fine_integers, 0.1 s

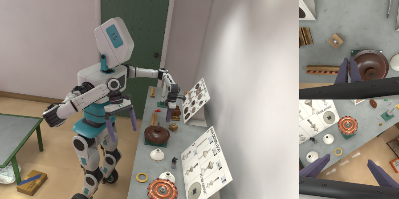R 425 -348 320, 39 -12 -91, -34 -94 -2, 128. L 478 190 123, -1 0 -100, 50 -86 -1, 8. Base. Camera 857 -1131 1024, -33 81 -48, 89 43 11
42456,-34773,31984,29791,-5254,6448,12800,47766,19013,12294,-30255,-8176,161,780,0,0,0

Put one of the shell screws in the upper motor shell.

42454,-34786,31969,29810,-5254,6443,12800,50901,14949,11194,-30648,-6863,75,5,-4,-1,-2
